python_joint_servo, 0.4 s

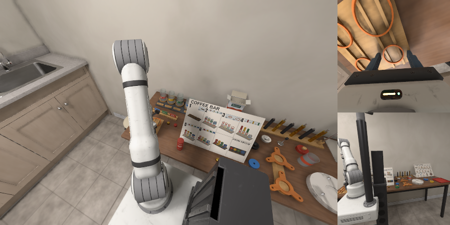R joints 55 35 131 0 13 49, 281 -317 28, 1 -1 -100, -97 25 -1, 73. Torso joints 476. Base. Head -66 47. Camera -44 77 757, 28 -62 -73, -91 -41 0
arm.servo_j([0.963, 0.613, 2.292, 0.008, 0.229, 0.854])
arm.gripper.move(0.073)
torso.move(0.476)
base.move(0.000, 0.000, 0.000)
head.move(-1.149, 0.820)

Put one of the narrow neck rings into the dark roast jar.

arm.servo_j([0.962, 0.613, 2.292, 0.007, 0.230, 0.855])
arm.gripper.move(0.030)
head.move(-1.148, 0.820)
